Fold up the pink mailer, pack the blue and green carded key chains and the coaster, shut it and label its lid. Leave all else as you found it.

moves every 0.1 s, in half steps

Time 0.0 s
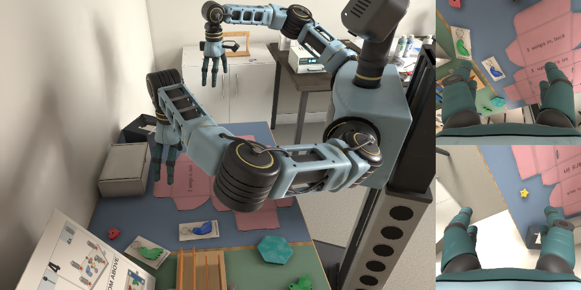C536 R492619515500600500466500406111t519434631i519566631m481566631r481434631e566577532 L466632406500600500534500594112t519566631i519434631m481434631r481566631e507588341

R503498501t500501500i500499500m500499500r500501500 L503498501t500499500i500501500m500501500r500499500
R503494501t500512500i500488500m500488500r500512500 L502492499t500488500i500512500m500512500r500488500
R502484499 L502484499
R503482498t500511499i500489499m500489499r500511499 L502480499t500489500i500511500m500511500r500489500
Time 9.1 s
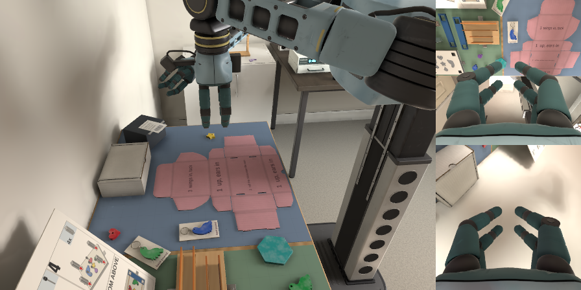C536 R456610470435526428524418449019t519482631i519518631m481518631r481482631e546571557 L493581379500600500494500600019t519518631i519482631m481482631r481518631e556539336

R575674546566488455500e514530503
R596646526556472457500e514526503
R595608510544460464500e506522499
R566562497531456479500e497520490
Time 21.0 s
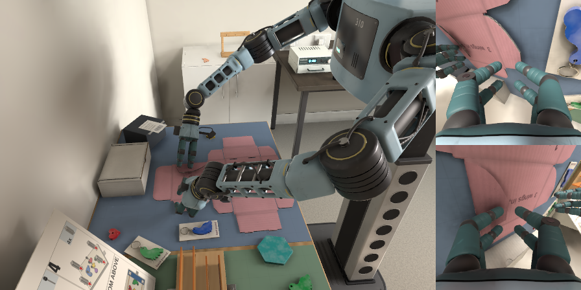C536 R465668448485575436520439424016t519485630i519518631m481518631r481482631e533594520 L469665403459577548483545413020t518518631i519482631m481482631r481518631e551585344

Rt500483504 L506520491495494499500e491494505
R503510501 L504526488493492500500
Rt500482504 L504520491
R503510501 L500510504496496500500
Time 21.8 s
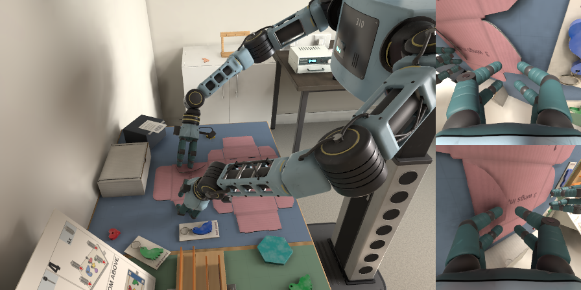C536 R466668448485575436520439424018t518484630i519518631m481518631r481482631e533594519 L470668404459578548485546412025t518523632i519482631m481482631r481518631e550585346

L498448527547522504500t500494499
Rt501481504 L497446544t500491498
L495458564517506501500t501489498
L492476580509502495500t501487497
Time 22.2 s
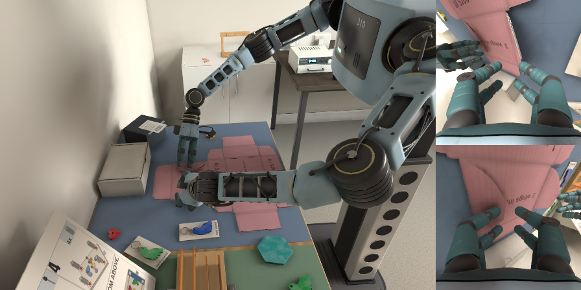C536 R465668448485576436520439423021t518481631i519518631m481518631r481482631e533594519 L470659408463566565476561424023t518521631i519482631m481482631r481518631e553590345

L490502583505500481500t501490498
Rt501483504 L487520578502498468500
L487536567495496465500t500499500
L489546556488496472500t500501501
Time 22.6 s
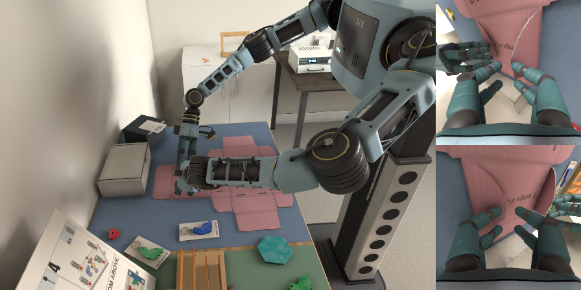C536 R465668448485575436520439423019t519483631i519518631m481518631r481482631e533594520 L468661421472570566485564425014t519512630i519482631m481482631r481518631e546591354

L493548539488496484500t500502501
L497540523t500504501
L499526510t500505501
R503506498 L501506502t500505501
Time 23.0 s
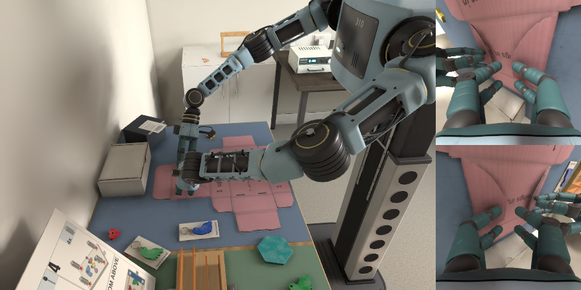C536 R465668448485575436520439423019t519483631i519518631m481518631r481482631e533594520 L467667426476575562491561422015t519514630i519482631m481482631r481518631e543592363

R502466499500498504500t500481503e494480525 L501464490498500504500t500505501
R503424505499496510500e491458555 L504422476498500508500t500505501
R507402535498496520500t500485502 L516402450496500521500t500504501
R526404566496496524500t500497500 L539408429498500532500t500503501
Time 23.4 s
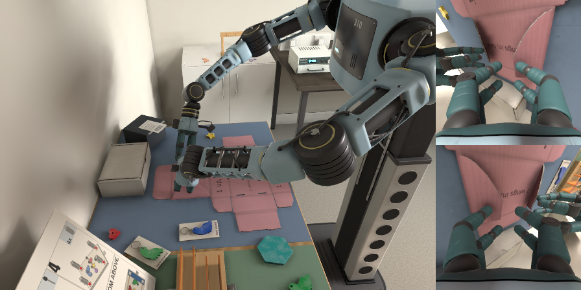C536 R465660449482575436524440423036t519465634i519518631m481518631r481482631e532589527 L467659423473575560489560421021t519519631i519482631m481482631r481518631e544587355

R555442591499498505500t500511498 L576444416t500500501
R582480600501498478500t500516497 L605478415500500512500t500499500e585468397
R597514602502498454500t500514497 L622510416502500496500e588476414
R598534599503498444500 L623528418502502487500t500499499
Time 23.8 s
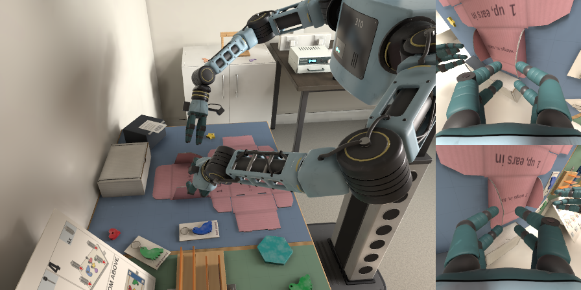C536 R475654464486576436521439423023t519479632i519518631m481518631r481482631e539584544 L480653409465572560483558420021t519519631i519482631m481482631r481518631e557581337

R581562587503498451500 L603560430502502487500
R556582569501500464500 L574582445
R533574543e504528488 L543572467
L519546481
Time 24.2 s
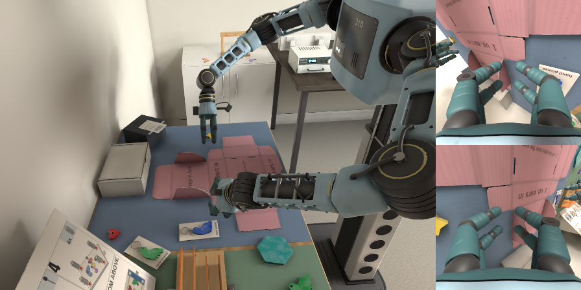C536 R486665476504577437507437423020t519482631i519518631m481518631r481482631e543587546 L494663400469573561486559421020t519518631i519482631m481482631r481518631e566583331

hold
hold
hold
hold
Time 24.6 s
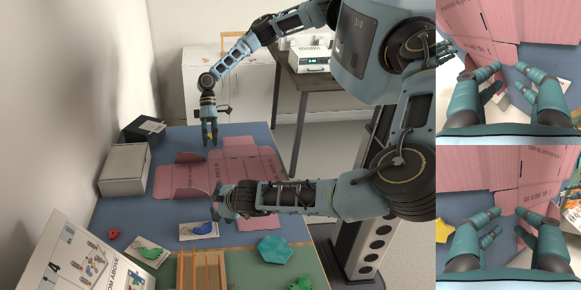C536 R487667477505577437506437423020t519482631i519518631m481518631r481482631e542587546 L495666399469573561486559421020t519518631i519482631m481482631r481518631e567584331

R500514504 L499512503
R499526505 L497524507
R500526504 L498524508
R501514497 L500514512
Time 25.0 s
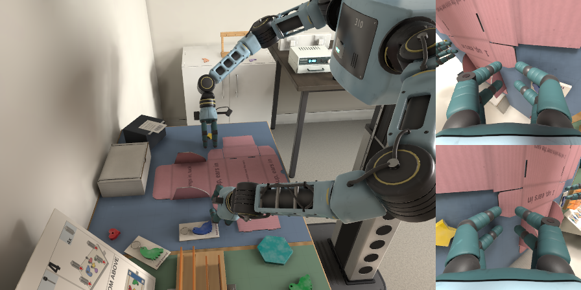C536 R486670477505578437506437423020t519482631i519518631m481518631r481482631e542589544 L494669399469573561486559421020t519518631i519482631m481482631r481518631e566586333

R504504488 L500504516
R505500481 L501500521
R505496481 L500496519
R502492487 L501492513
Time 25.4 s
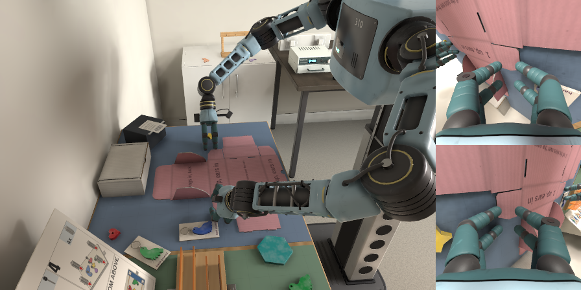C536 R487671475505578437506437423020t519481631i519518631m481518631r481482631e542590543 L494669402469574560486559421021t519519631i519482631m481482631r481518631e565586334

R502486492 L502486511t500499500
R502482492 L501482509502500499500t500497500
R503476493493500500500t500504500 L501476509506502499500t500495500
R502472492487500498500t499506499 L502472508512504500500t500494499
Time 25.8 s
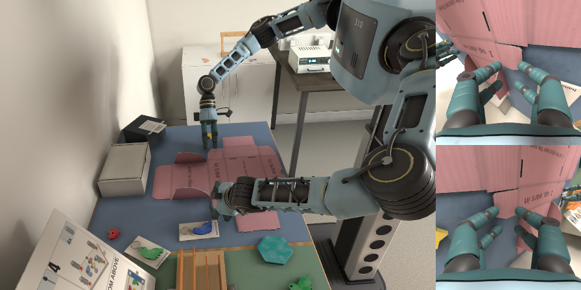C536 R486668475505578437507437423024t519478632i519518631m481518631r481482631e542589544 L494667402470574560486559421024t519523632i519482631m481482631r481518631e565585333

R503468489478500499500 L503468512520508502500t500492499
R504464484473500498500t500508498 L503466517525508503500t500491498
R504464476468500498500t500509498 L501466525532510502500t500490498e510522505
R505468466466500497500t500510498 L499468533533510504500t500489497
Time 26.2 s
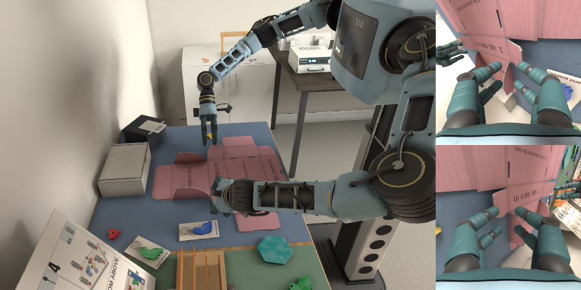C536 R486663474506570429506429430023t518479631i519518631m481518631r481482631e543589546 L494661403472567569482567428024t518522632i519482631m481482631r481518631e567586332

R508476455470500497500t500509499 L499474548530508503500t500489497
R507484446477502497500t500504500 L498482558523506503500
R508492444488502500500t500497502e490508483 L498490562512502500500t500501501
R507496439498502501500t500493503e486502481 L499496564502500499500t500505503
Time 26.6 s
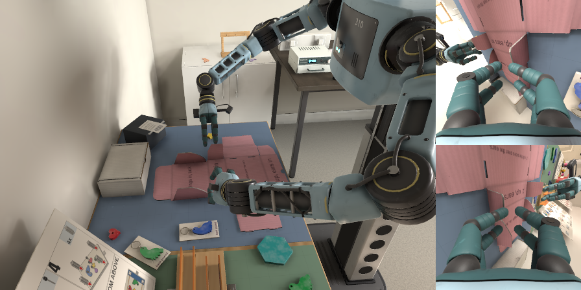C536 R487659466507560420505420440009t518493628i519518631m481518631r481482631e544592544 L493657411474557578479575438009t518507627i519482631m481482631r481518631e566590335

R508506436509500504500t500490504e477494474 L498508567492496491500t501508504
R507516435520500502500t500488504 L495520569483494484500t501511505
R507530435532500502500t500485505 L493532565472492477500t501513505
R504538441537500503500t500487504 L489536558465490477500t501510503
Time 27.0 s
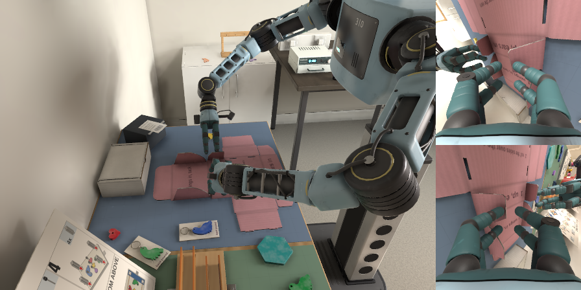C536 R488661456506567426505425434018t518483631i519518631m481518631r481482631e539591539 L492660421477564573486572432018t519516631i519482631m481482631r481518631e558588339

R505538455533500504500t500493502 L492540545467492480500t500507501
R505538469524500504500 L497540530477494488500e445482548
R505532481t500499500 L500534516t500502500
R504524491t500500499 L501524509
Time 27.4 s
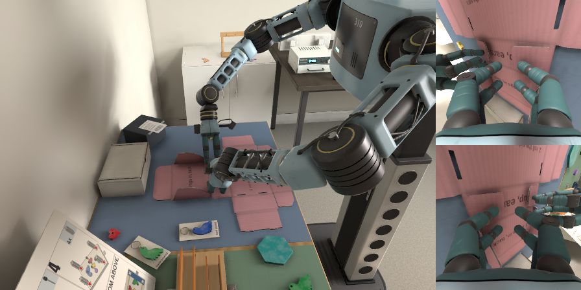C536 R488667450505577437507436423024t518477633i519518631m481518631r481482631e535589532 L491667427481576562494562422023t519522632i519482631m481482631r481518631e548584347

R502514496t500501499 Lt500499499
R503502501t500500499 L503502501
R500462512t501500500 L504462488500500504500
R502420529e502454550 L509418473499500510500t500501501
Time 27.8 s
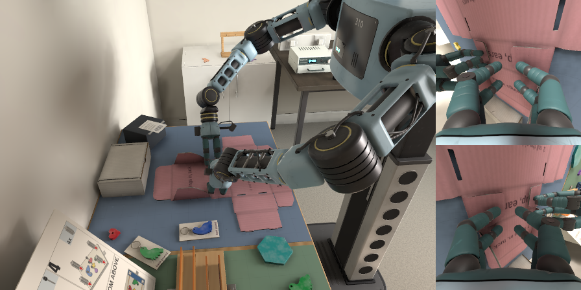C536 R489668450505578437507437422021t519481631i519518631m481518631r481482631e535590532 L491667427481577561494562421021t519520631i519482631m481482631r481518631e548584347

R513400555e514440576 L524398448499500517500
R533410574t500501500 L549408435498500520500t500499500
R573448577 L585444436501500509500t500498500e574450422
R606480571t499501500 L617478450501500495500
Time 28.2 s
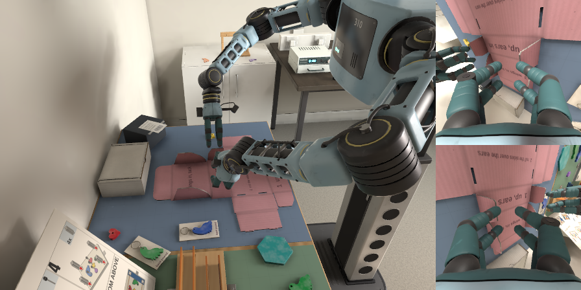C536 R492654460504578437507437422021t519481631i519518631m481518631r481482631e539580546 L497653418473575560489560421021t519519632i519482631m481482631r481518631e556574335

R634502562499500498500 L638504461503500482500
R646512559e579476580 L648514466503502477500
R652514557 L652518468503502475500
R652514557 L653518467502502473500
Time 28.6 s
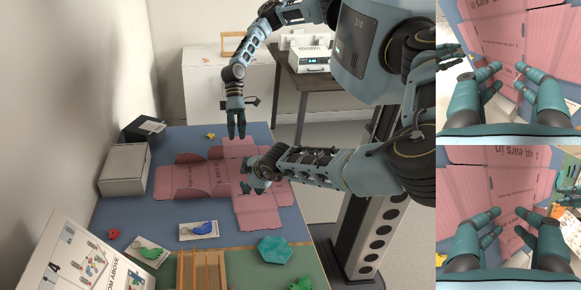C536 R513655470504578437506437422020t518481631i519518631m481518631r481482631e551576559 L519654411481577561495562421020t519518632i519482631m481482631r481518631e569571326

R651516556 L652518468502500473500
R645522554 L647524469502500473500
R616550549 L618552470503500477500
R581574540 L584576472501502483500
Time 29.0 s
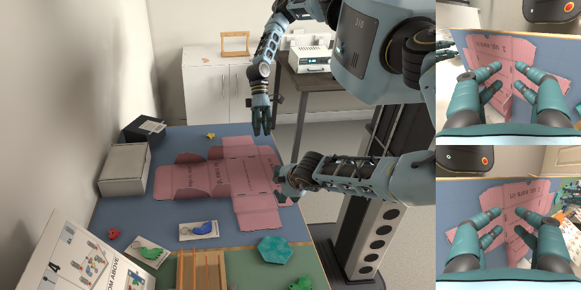C536 R536659479504578437506437423020t518482631i519518631m481518631r481482631e566573568 L542658407491578562504563422020t519518632i519482631m481482631r481518631e582570322

R542568526 L545570477
hold
hold
hold
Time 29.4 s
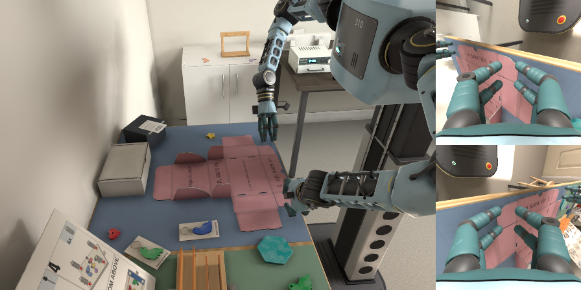C536 R541667482505577437506437423020t518482631i519518631m481518631r481482631e567576568 L547667404495578563506563423020t519518632i519482631m481482631r481518631e581572322

hold
hold
L501500502
Le509508499
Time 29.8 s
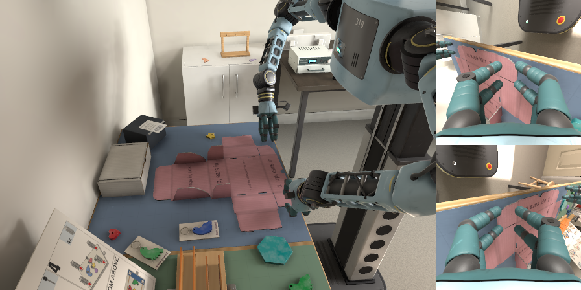C536 R541667482505578437506437423020t518482631i519518631m481518631r481482631e567576568 L548667404495578563506563422020t519518632i519482631m481482631r481518631e581572322

Le522516498
R503500501 Le529520498
Le529520498
Le528520499
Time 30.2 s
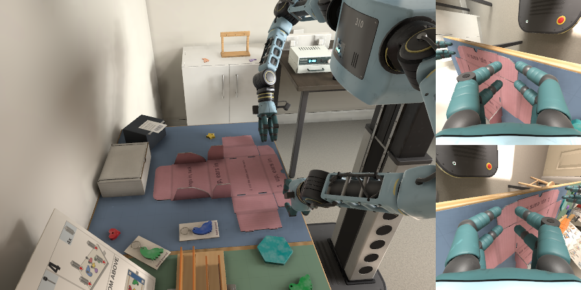C536 R541667482505578437506437423020t518482631i519518631m481518631r481482631e567576568 L548667404495578563506563422020t519518632i519482631m481482631r481518631e585575322

Le529522501
Le529520501
Le530522503
Le530520503
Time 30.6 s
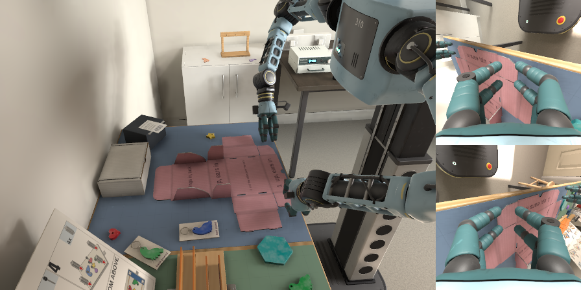C536 R541667482505578437506437423020t518482631i519518631m481518631r481482631e567576568 L548667404496578563506563422020t519518632i519482631m481482631r481518631e590578322

Le531522505
Le532524506
Le535526507
R499498503500498500500 L503500501
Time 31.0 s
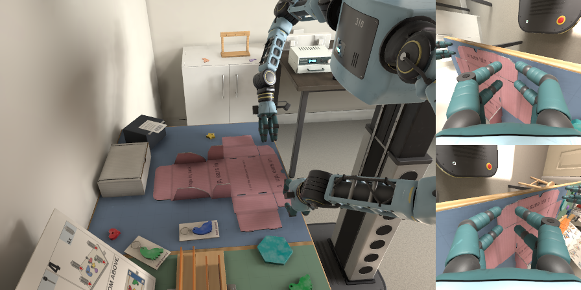C536 R541667482505578437506437423020t518482631i519518631m481518631r481482631e567576568 L548667404496578563506563422020t519518632i519482631m481482631r481518631e594582323

R498500504 L507500503500496500500
R499510505500496500500 L508510505
R499524503500498500500 L505524504
R502526499 L503526505
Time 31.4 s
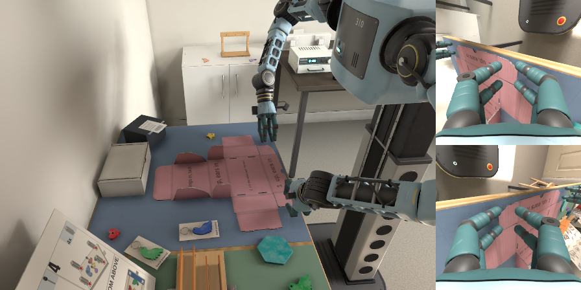C536 R541669483506578437507437423020t518482631i519518631m481518631r481482631e566576568 L548668405495578563508563423020t519518632i519482631m481482631r481518631e596584324

R501516495 L501516506
R504506488 L501506513
R503500482 L500500519
R505496481 L500496519
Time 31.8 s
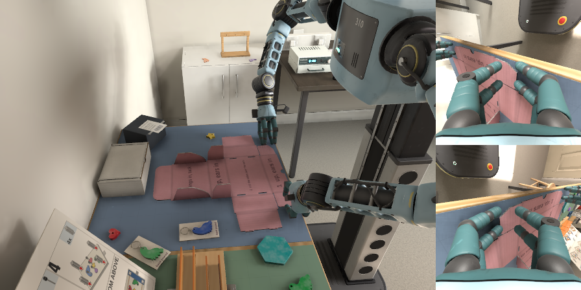C536 R541671481506578437507437423020t518482631i519518631m481518631r481482631e565578567 L548671406495578563508563423020t519518632i519482631m481482631r481518631e596587325

R503494486 L501492513
R503490489r500501500 L501488509
R502486492 L502486508501500502500r500496499
R502480492495500499500r500504499 L502480508505500501500r500494499
